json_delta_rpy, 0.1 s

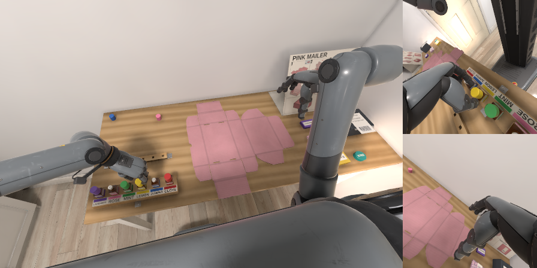R 436 -382 321, 0 0 -100, 100 0 0, 96, tips 17 -13 122, 29 106 123, 6 107 125, -18 107 121. L 372 172 103, 2 10 -99, 30 95 10, 18, tips 17 -22 123, 26 -70 125, 6 -44 75, -13 -40 66. Base. Camera 119 -15 712, 54 -12 -83, -21 -98 0

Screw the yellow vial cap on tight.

{"left": {"position": {"x": 0.5, "y": 0.7, "z": 0.0}, "rotation": {"roll": 0.0, "pitch": 0.1, "yaw": 10.0}}}
